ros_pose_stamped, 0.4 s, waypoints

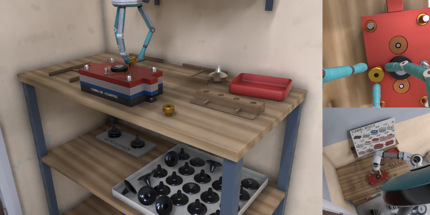R 541 20 92, 0 0 -100, -87 50 0, 37, tips 0 -25 199, 21 13 200, -22 13 199. Base. Camera 12 -693 311, 62 68 -39, 74 -68 -2
pose: {position: {x: 0.5414, y: 0.0201, z: 0.0919}, orientation: {x: -0.501, y: 0.865, z: -0.001, w: 0.002}}
gripper: {position: 0.0373}
thumb: {thumb_x: 0.0000, thumb_y: -0.0252, thumb_z: 0.1993}
index: {index_x: 0.0215, index_y: 0.0125, index_z: 0.1995}
middle: {middle_x: -0.0216, middle_y: 0.0127, middle_z: 0.1994}
base: {forward: 0.0000, left: 0.0000, turn_left: 0.000}

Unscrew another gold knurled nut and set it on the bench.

pose: {position: {x: 0.5414, y: 0.0194, z: 0.0918}, orientation: {x: -0.270, y: 0.963, z: 0.000, w: 0.002}}
gripper: {position: 0.0374}
thumb: {thumb_x: 0.0000, thumb_y: -0.0250, thumb_z: 0.1993}
index: {index_x: 0.0209, index_y: 0.0122, index_z: 0.1995}
middle: {middle_x: -0.0214, middle_y: 0.0121, middle_z: 0.1993}
base: {forward: -0.0001, left: 0.0001, turn_left: 0.000}
